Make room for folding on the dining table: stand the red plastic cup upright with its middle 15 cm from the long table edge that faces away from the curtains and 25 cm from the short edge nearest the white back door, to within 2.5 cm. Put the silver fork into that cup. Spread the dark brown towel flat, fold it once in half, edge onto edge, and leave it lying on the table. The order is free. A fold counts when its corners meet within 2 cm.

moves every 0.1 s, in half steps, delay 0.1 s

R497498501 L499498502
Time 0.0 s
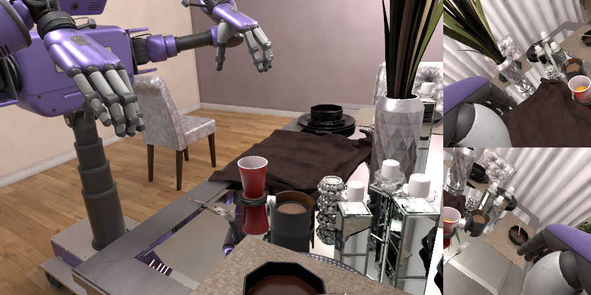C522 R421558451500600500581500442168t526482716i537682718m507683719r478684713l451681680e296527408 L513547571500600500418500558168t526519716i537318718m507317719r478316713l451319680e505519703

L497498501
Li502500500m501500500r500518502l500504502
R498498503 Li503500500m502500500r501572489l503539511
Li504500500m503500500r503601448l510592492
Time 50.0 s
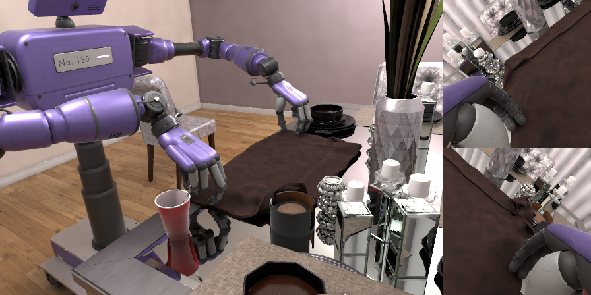C522 R473637483500600500586500448054t526542718i542622719m511622719r483571616l462569604e344553426 L575637631499600500422499563054t526458718i541378720m511378719r483430616l462432604e480540755

hold
Rm500501500 Lm501500500
Rt501500499
Ri500499500 L497500501
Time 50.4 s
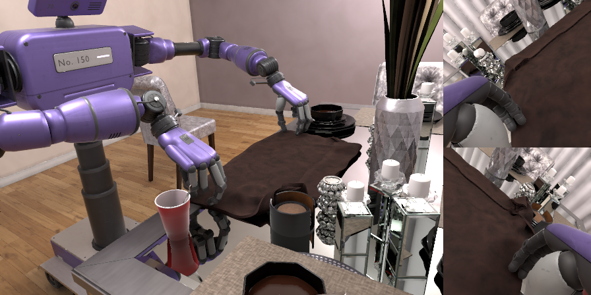C522 R472637483500600500586500448054t526542718i542622719m511622719r483571616l462569604e344553426 L575637631499600500422499563054t526458718i541378720m511378719r483430616l462432604e480540755

R499502502 L497502501
L497504501
R499502502t500501500m500499500l501500499 Li500499500
R500502500t501509499i499496499m500496499r500500496l501500497 L500504500t501495499i500502499m499502499r500500499
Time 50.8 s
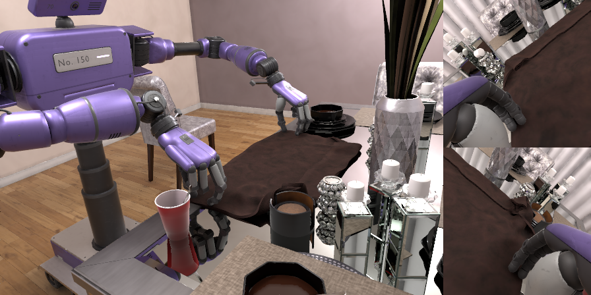C522 R473637483500600500586500448054t526542717i542622719m511622719r483571616l463569604e344553426 L575637631499600500422500563054t526458718i541378719m512378719r483430616l462432604e480540755

R501502498t501519497i499491499m500492498r500500495l501501495 L501504498t501485497i499508498m499507498r500499496l501499496
R504504498t502526494i499487497m500488496r500500495 L504504498t502475495i499512498m499511497r500500495
R504502498t501520495i499489498m500489497r500500495l501501496 L504502498t502477494i499512498m500511497r500500495l502499495
R504502498t501513497i499491499m500492499r500501495l501501496 L504502498t501484496i499509499m500509498r500500495l501499496
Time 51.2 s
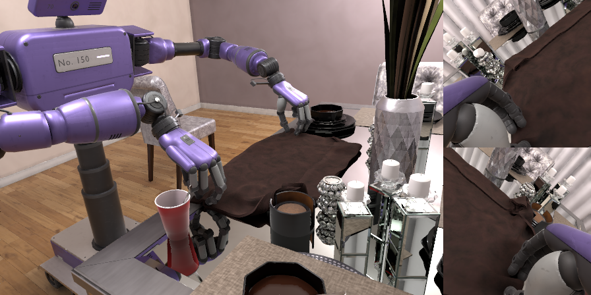C522 R473638482500600500586500448019t528565713i541610717m511611715r483571610l463570599e345553426 L576638631499600500422499563024t528438714i541388717m510388716r483430612l463431601e481541754

R504500498t500507499i499494500m500494500r500501495l501501496 L502502497t500491498i499507499m500507499r500499495l501499496
R504500498t500506499i500494499m500494500r500501495l500501496 L502502497t500494499i500506499m500506499r500499495l501499496
R506500499t500507499i500494499m500494499r500501495l500501496 L504502498t500494499i500506499m500505500r500499495l500499496
R506502499t500507498i500494499m499494499r499501495l500501496 L504502498t500493498i500506499m500505499r499499495l500499496
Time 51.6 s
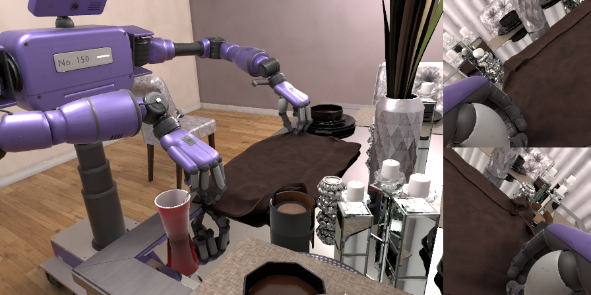C522 R475638481500600500586500448003t529573712i540601716m511602715r483572603l463572593e345553426 L577638630499600500422499563003t528427712i540398716m511397715r483429604l463429594e482541753

R504502498t500509498i499494499m499494499r499501496l500501497 L504502498t500492498i499506499m500505499r499499495l500499496
R504502498t500510497i499494499m500494499r499502497l500501497 L504504498t501491498i499506499m500505499r499498496l500499497
R504502498i499493499m500494499 L505504496t501490497i499506499m500505499l500498498
R504502498t500512496i499492498m500493498r500503499 L505506496t501489497i500507499m500506499r500497498
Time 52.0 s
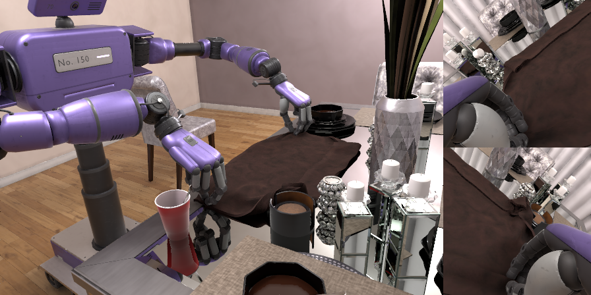C522 R476638481500600500586500448000t529573713i540600717m511599716r482573599l462573589e345553427 L578638629499600500422499563001t528427713i540400717m511399715r482428599l462428590e483541752

R504504498 L504506498t501488496m499507498l500499499
R507504497t500514496i499492498m500493498 L504506498i499507498r500498499
R507504497r499501499 L504506498t501486496i499508498m499507498
R504504498t500515495i499491497m500493497 L505506496m500507498r499499499
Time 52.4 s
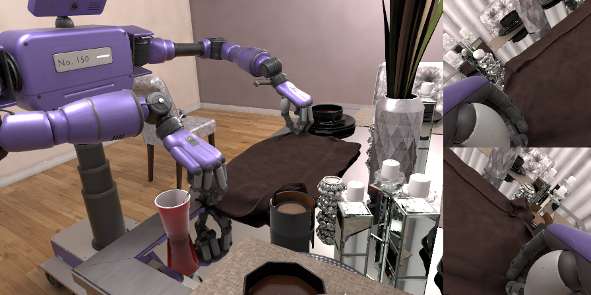C522 R477638480500600500586500448000t529573714i540599718m511598717r483575598l462573589e346553427 L579638628499600500422499563000t528428713i540402717m510401716r483425598l461426589e483542751

R502504497i499490497m499492497 L504506498t501485495m500508497
Rt500516495 L501506498t501484495i498509498m500509497
R501506498 L500506500
Ri499490497m500492497 Li498509497
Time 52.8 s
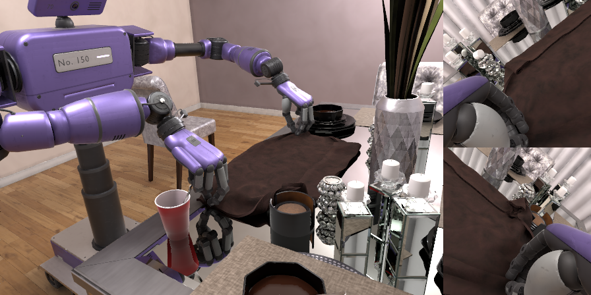C522 R478638479500600500586500448000t529573714i540598718m510596717r482575598l461573588e346553427 L580638627499600500422499563000t527428714i540403718m511402717r482425598l461426589e484542749

R499506502t500517494i499489497m500492497 Lt502482494i498510497m499510496
Rm500492497
Rt499518493i498489496m500491496
Rt499519493i498488496 Lt502481493i499511496m500511495
